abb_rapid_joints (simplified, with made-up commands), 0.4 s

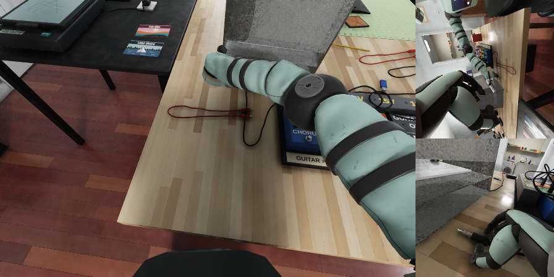R joints 99 14 -108 36 -142 99 -46, 718 -155 2, 55 -11 -83, -19 -98 0, 13, tips 14 21 91, 14 58 92, 5 36 62. L joints 101 114 -82 91 -42 82 24, 498 421 299, 73 -22 -64, 29 96 0, 13, tips 14 -21 90, 14 -58 92, 6 -36 62. Torso joints 163. Base. Head -1 44. Camera 193 0 472, 54 -2 -84, -2 -100 1
T_ROB_R: MoveAbsJ [98.9,14.1,-108.2,35.5,-142.2,98.6,-46.1], v10, fine, tool0;
T_ROB_R: g_MoveTo 13.1;
T_ROB_R: Set_thumb [14.4,21.3,90.5];
T_ROB_R: Set_index [14.4,57.8,91.7];
T_ROB_R: Set_middle [5.2,36.2,62.5];
T_ROB_L: MoveAbsJ [100.6,113.9,-82.1,91.1,-42.4,81.7,24.0], v10, fine, tool0;
T_ROB_L: g_MoveTo 13.2;
T_ROB_L: Set_thumb [14.4,-21.2,90.3];
T_ROB_L: Set_index [14.1,-57.9,91.6];
T_ROB_L: Set_middle [5.6,-36.2,62.0];
Set_torso [162.8];
Set_base [0.0,0.0,0.0];
Set_head [-1.4,44.1];

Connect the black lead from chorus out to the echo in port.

T_ROB_R: MoveAbsJ [98.3,13.4,-108.1,34.3,-142.3,98.0,-46.1], v20, fine, tool0;
T_ROB_R: Set_thumb [14.4,20.4,90.8];
T_ROB_R: Set_index [14.3,58.0,91.7];
T_ROB_R: Set_middle [5.2,36.2,62.6];
T_ROB_L: MoveAbsJ [100.6,113.7,-82.1,91.0,-42.4,81.7,24.0], v10, fine, tool0;
T_ROB_L: g_MoveTo 13.1;
T_ROB_L: Set_thumb [14.6,-21.0,90.3];
T_ROB_L: Set_index [13.9,-57.8,91.6];
T_ROB_L: Set_middle [5.6,-36.7,61.4];
